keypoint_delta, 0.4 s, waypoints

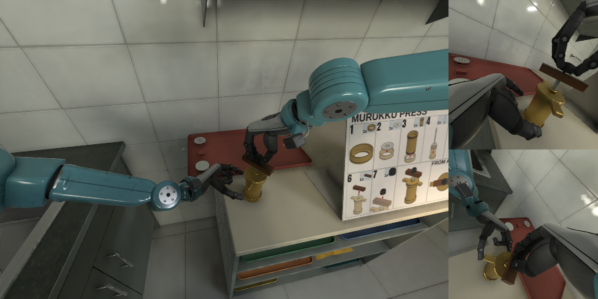R 89 285 309, 1 100 0, -63 1 78, 17, tips 16 30 124, 24 61 125, 6 62 125. L 46 399 313, 90 42 -6, -7 1 -100, 52, tips 15 -1 124, 15 -93 125, 6 -43 74. Base. Head -10 40. Camera 455, 0 64 77, 100 0 0

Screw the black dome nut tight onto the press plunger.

R500500501500500525503500474t501516495i499492498m500492497 L500500500499500495500500504t500500500i500500500m500500500 B500500500
